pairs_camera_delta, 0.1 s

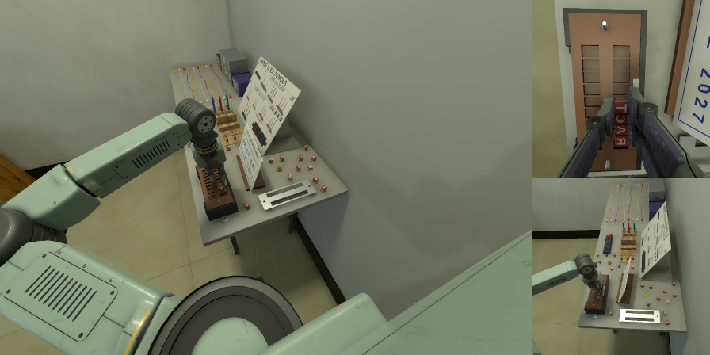R -167 -5 647, -1 55 84, 92 -31 22, 15. Base. Camera 1346, 0 -66 -75

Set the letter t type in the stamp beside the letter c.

position x=+0 y=+1 z=+3 rotation rx=-2.5 ry=-0.4 rz=+0.3 grip=-15 | base forward=+0 left=+0 turn_left=+0.0
